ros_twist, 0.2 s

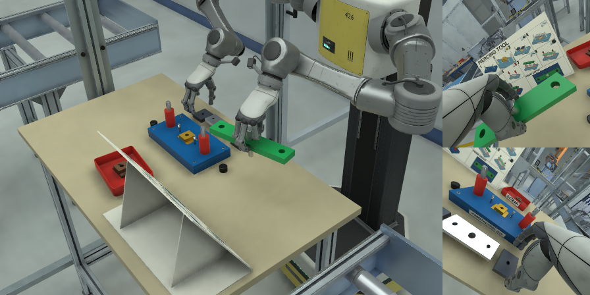R 534 -220 45, 0 0 -100, 99 11 0, 66, tips 12 10 134, 26 92 135, 7 92 135, -11 44 71. L 622 225 197, 0 0 -100, -94 -35 0, 41, tips 14 -21 134, 26 -78 135, 7 -79 135, -11 -47 60. Base. Camera 1211 1150 986, -38 -71 -59, -86 51 -5

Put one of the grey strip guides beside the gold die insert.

right_twist: {linear: {x: 0.000, y: 0.000, z: 0.003}, angular: {x: 0.00, y: 0.00, z: 0.00}}
right_gripper: {position: 0.067}
right_thumb: {thumb_x: 0.000, thumb_y: 0.000, thumb_z: 0.000}
right_index: {index_x: 0.000, index_y: 0.000, index_z: 0.000}
right_middle: {middle_x: 0.000, middle_y: 0.000, middle_z: 0.000}
right_ring: {ring_x: 0.000, ring_y: 0.000, ring_z: 0.000}
left_twist: {linear: {x: 0.002, y: 0.001, z: -0.002}, angular: {x: 0.00, y: 0.00, z: 0.00}}
left_gripper: {position: 0.027}
left_thumb: {thumb_x: 0.000, thumb_y: 0.000, thumb_z: 0.000}
left_index: {index_x: 0.000, index_y: 0.000, index_z: 0.000}
left_middle: {middle_x: 0.000, middle_y: 0.000, middle_z: 0.000}
left_ring: {ring_x: 0.000, ring_y: 0.000, ring_z: 0.000}
cmd_vel: {linear: {x: 0.000, y: 0.000}, angular: {z: 0.00}}
